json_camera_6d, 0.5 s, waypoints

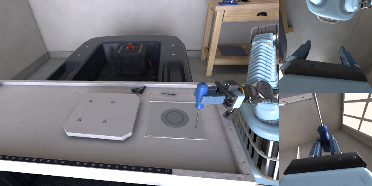R 198 8 572, -97 4 -26, 23 57 -79, 29. L 820 -76 585, 7 81 59, 99 2 -14, 94. Camera 1298, -7 -81 -59
{"right": {"position": [0.198, 0.008, 0.572], "rotation": [-0.117, 0.824, 0.555, 0.234, 0.566, -0.791], "gripper": 0.029}, "left": {"position": [0.820, -0.076, 0.585], "rotation": [0.128, -0.592, 0.796, 0.990, 0.022, -0.142], "gripper": 0.094}}

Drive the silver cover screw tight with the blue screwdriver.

{"right": {"position": [0.198, 0.013, 0.575], "rotation": [-0.108, 0.777, 0.620, -0.185, 0.597, -0.780], "gripper": 0.000}, "left": {"position": [0.819, -0.076, 0.585], "rotation": [0.127, -0.592, 0.796, 0.990, 0.022, -0.142], "gripper": 0.094}}
